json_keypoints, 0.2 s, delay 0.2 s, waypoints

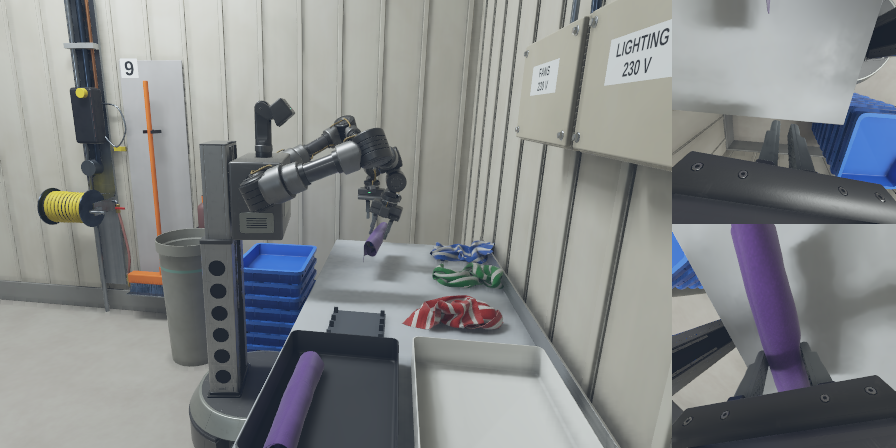R 475 -79 127, -25 8 -96, 92 -28 -27, 44. L 476 204 127, 0 0 -100, -96 29 0, 13. Base. Camera 279 -1600 558, 3 97 -25, 100 -2 1
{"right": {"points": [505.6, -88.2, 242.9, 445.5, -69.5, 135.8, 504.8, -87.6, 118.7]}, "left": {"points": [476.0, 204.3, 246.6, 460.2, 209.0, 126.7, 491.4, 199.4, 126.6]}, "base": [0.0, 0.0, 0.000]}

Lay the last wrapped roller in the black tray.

{"right": {"points": [505.6, -88.3, 243.7, 448.1, -70.3, 135.9, 502.0, -86.8, 120.3]}, "left": {"points": [477.3, 202.9, 247.0, 460.9, 208.3, 127.2, 491.5, 198.8, 126.8]}, "base": [0.0, 0.0, -0.045]}
